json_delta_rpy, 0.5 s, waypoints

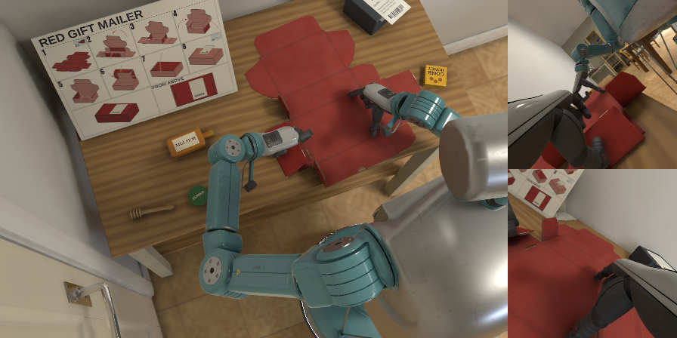R 421 -63 792, 0 25 -97, 100 1 0, 73, tips 15 -13 123, 16 106 124, 6 44 75. L 411 136 803, 1 -43 -90, 0 90 -43, 25, tips 16 -19 107, 17 -75 108, 6 -43 74. Base. Camera 41 438 2139, 26 -13 -96, -42 -91 1

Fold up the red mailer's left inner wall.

{"right": {"position": {"x": -2.2, "y": 0.5, "z": -15.3}, "rotation": {"roll": -0.3, "pitch": 0.2, "yaw": -0.2}, "grip": 0.61, "thumb": {"thumb_x": -0.4, "thumb_y": 23.5, "thumb_z": 4.8}, "index": {"index_x": -0.2, "index_y": -15.5, "index_z": 3.3}, "middle": {"middle_x": 0.0, "middle_y": 0.0, "middle_z": -0.1}}, "left": {"position": {"x": 1.0, "y": 35.0, "z": -19.5}, "rotation": {"roll": 10.7, "pitch": 0.0, "yaw": 0.2}, "grip": 0.17, "thumb": {"thumb_x": 0.4, "thumb_y": 0.6, "thumb_z": 0.3}, "index": {"index_x": -0.5, "index_y": 1.6, "index_z": -0.2}, "middle": {"middle_x": 0.0, "middle_y": 0.0, "middle_z": 0.1}}, "base": {"forward": -0.1, "left": -0.1, "turn_left": 0.0}}
